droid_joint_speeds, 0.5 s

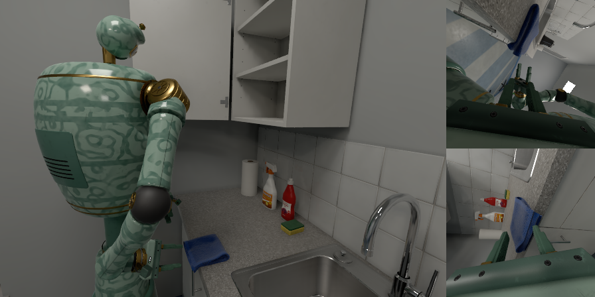R joints -37 19 -55 73 -56 -114 65, 28 -258 51, 80 -54 -28, -45 -21 -87, 50. L joints 29 5 -82 50 -77 78 -43, 180 -97 81, -61 -75 -26, -1 -32 95, 26. Torso joints 620. Camera -492 -658 562, 90 40 -18, 41 -91 2

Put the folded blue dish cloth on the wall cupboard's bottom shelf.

[0.32, -0.59, 0.41, -1.21, -0.23, -0.20, 1.52, 0.55, 0.00, 0.00, 0.00, 0.00, 0.00, 0.00, 0.00, 0.77, 0.000]
